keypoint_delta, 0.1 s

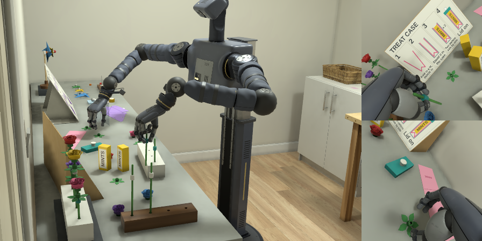R -396 674 2102, 0 100 0, -58 0 -82, 41, tips 15 19 125, 24 74 126, 6 74 125, -10 40 66, -21 39 59. L -111 533 1515, 0 100 0, 99 0 17, 7, tips 15 -35 125, 24 -57 125, 6 -57 125, -10 -40 63, -22 -39 57. Base. Camera 732, 1 29 96, 100 -2 0

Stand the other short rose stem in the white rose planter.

R500500500497501496503501504t500500500r500500500l500500500 L486498552493500499508500503t500497499i500501500m500501499r500500501l500500500 B500500500
